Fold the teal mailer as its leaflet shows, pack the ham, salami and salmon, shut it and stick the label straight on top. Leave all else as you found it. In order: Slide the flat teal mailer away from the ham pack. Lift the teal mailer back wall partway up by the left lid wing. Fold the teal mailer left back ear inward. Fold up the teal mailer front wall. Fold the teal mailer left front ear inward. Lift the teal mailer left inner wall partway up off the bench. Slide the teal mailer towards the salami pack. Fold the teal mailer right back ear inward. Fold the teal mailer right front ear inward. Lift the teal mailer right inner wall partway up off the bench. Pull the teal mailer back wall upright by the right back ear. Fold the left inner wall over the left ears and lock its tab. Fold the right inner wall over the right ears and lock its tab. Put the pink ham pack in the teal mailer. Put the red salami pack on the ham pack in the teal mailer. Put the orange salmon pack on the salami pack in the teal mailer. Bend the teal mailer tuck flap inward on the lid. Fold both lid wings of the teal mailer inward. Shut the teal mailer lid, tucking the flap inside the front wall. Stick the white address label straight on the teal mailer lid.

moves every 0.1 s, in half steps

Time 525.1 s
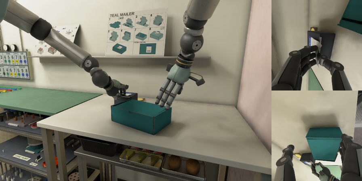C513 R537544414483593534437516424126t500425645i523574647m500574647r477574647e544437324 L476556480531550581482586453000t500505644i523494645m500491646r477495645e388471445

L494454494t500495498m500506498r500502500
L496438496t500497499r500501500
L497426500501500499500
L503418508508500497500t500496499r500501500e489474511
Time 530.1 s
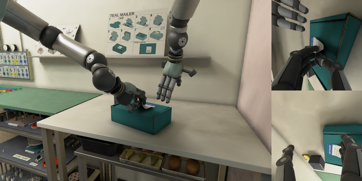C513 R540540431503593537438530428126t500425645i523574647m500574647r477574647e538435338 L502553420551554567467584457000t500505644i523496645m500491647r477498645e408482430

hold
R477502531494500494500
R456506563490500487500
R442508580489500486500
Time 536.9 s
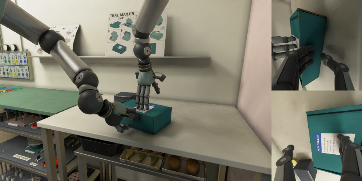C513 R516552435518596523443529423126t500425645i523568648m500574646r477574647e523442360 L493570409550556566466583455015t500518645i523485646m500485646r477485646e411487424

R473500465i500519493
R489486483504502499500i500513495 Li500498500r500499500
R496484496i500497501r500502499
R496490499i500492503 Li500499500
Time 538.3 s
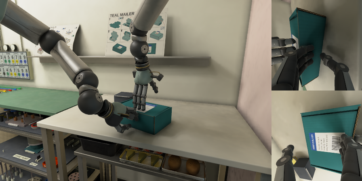C513 R513550432519595525442531424126t500424645i523574646m500574646r477574646e526441358 L493570409550556566466583455016t500518645i523484646m500485646r477484646e411487424

R506480489500500503500 L484482501500502500500t500503499i500497500m500496500r500497500
R520448475497502508500 L459452510499504501500t500507499i500493500m500493500r500493500
R537434461496504513500 L440434522499506501500t500510500i500490500m500490500r500490500
R550446451497504514500 L436432535499506501500t500511500i500489500m500489500r500489500
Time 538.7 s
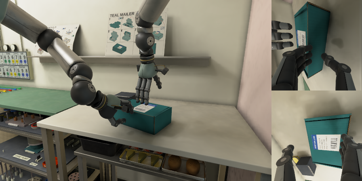C513 R518541428514596523440526425126t500424645i523574646m500574646r477574646e531435351 L486562412552557564464582456027t500523645i523478646m500478646r477478646e403484432

R561466439496502516500e543478429 L439440549499506501500t500512500i500489500m500488500r500488500
R567480437496502516500 L440452559497506503500t500509500i500492500
R571488435496504516500 L437464568497506503500i500495500
R570492440497504514500 L440476570499504501500
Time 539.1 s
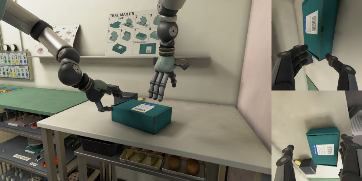C513 R532536414503598520435517426126t500424645i523574646m500574646r477574646e540432334 L472551424554559560460581456049t500534645i523467646m500467646r477467647e388471445

R571490438497504514500 L439480575499504501500
R568488435497504514500 L439482575496506501500e481374527
R551490449497502511500 L439482575497506503500e472390517
R521496476e501502493 L437484573497506503500e432434517
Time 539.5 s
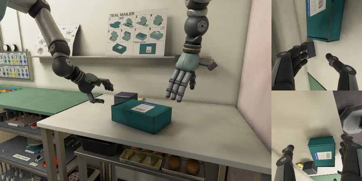C513 R546535401493598518432509427126t500424645i523574646m500574646r477574646e545432320 L460547441555561557457579456051t500535645i523466646m500466646r477466647e384445451

R501498496e499498507 L450488558e414478515
L473494530e448504507
L493498507e487506501
Le501504501
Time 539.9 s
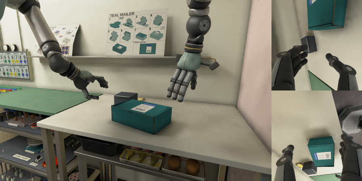C513 R546534401493598518432508427126t500424645i523574646m500574646r477574646e545432320 L453546449556562555456578456051t500535645i523466646m500466646r477466647e372442453

hold
hold
hold
L496496499
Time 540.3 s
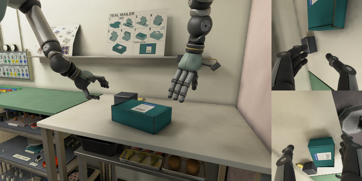C513 R547535401493598518432508427126t500424645i523574646m500574646r477574646e545432320 L454546449556562555456579456051t500535645i523466646m500466646r477466647e372442453

hold
R499498499
hold
hold
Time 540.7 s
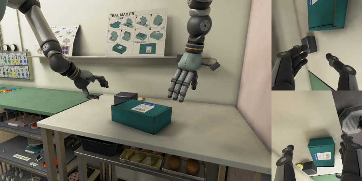C513 R547534401493598518432508427126t500424645i523574646m500574646r477574646e545432320 L453546449556562555456579456051t500535645i523466646m500466646r477466647e372442453

hold
hold
hold
hold
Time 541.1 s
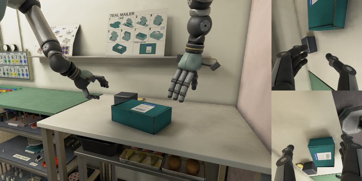C513 R547535401493598518432508427126t500424645i523574646m500574646r477574646e545432320 L453546449556562555456579456051t500535645i523466646m500466646r477466647e372442453

hold
hold
hold
hold
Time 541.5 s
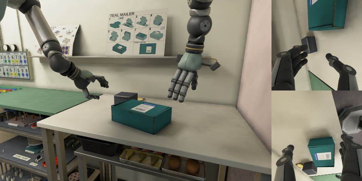C513 R547535401493598518432508427126t500424645i523574646m500574646r477574646e545432320 L453546449556562555456579456051t500535645i523466646m500466646r477466647e372442453

done
